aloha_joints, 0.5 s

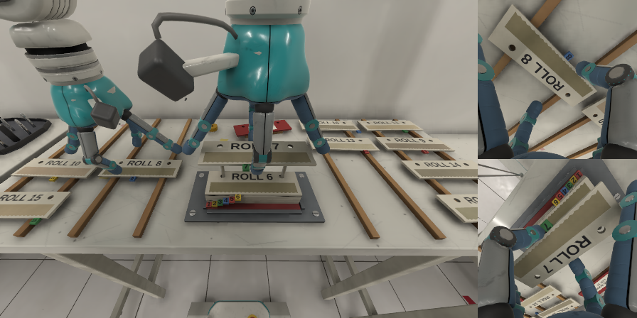R joints 99 27 -94 113 -86 68 -77, 318 -21 101, -1 -1 -100, 100 0 -1, 42, tips 0 -27 123, 86 0 117, 0 28 123, -86 0 117. L joints 64 55 -73 119 -105 83 -103, 375 202 46, 0 0 -100, -100 0 0, 56, tips 0 35 123, 94 0 110, 0 -35 123, -93 0 111. Torso joints 485. Base. Head 0 43. Camera 159 0 234, 73 0 -68, 0 -100 0
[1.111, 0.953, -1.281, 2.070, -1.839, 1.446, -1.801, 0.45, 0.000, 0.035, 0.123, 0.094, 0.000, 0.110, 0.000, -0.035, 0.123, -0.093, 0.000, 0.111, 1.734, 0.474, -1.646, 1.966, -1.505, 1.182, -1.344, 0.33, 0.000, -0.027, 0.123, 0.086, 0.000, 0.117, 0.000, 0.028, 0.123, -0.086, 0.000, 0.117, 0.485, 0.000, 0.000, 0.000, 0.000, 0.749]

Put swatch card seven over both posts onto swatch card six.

[1.111, 0.953, -1.281, 2.070, -1.839, 1.446, -1.801, 0.45, 0.000, 0.034, 0.123, 0.097, 0.000, 0.107, 0.000, -0.035, 0.123, -0.097, 0.000, 0.108, 1.728, 0.470, -1.652, 1.964, -1.514, 1.177, -1.341, 0.22, 0.000, -0.022, 0.122, 0.088, 0.000, 0.116, 0.000, 0.020, 0.121, -0.088, 0.000, 0.116, 0.485, 0.000, 0.000, 0.000, 0.001, 0.749]
